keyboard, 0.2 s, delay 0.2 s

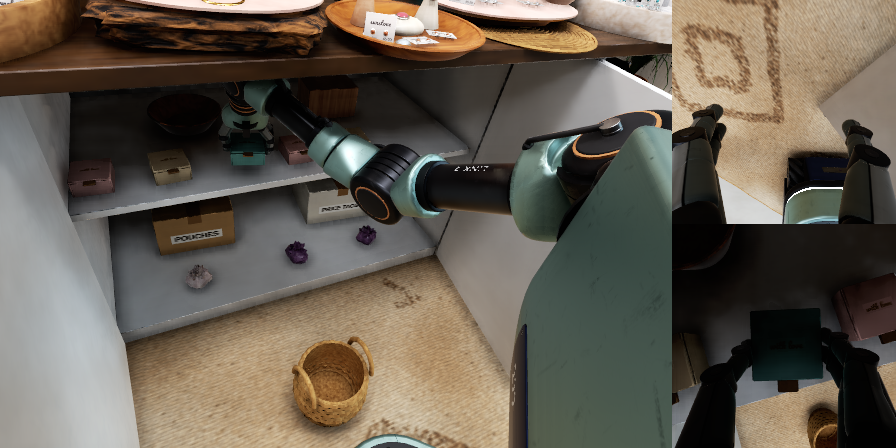R -146 484 785, -9 88 46, 98 0 20, 70, tips 0 -41 153, 12 46 153, -12 46 153. L -326 660 -5, 0 100 0, 34 0 94, 126, tips 0 75 145, 12 -74 147, -12 -74 147. Camera 977, 8 66 74, 99 -12 0

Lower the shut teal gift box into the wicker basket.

R> d12 r1 s34 i2 q4 x15
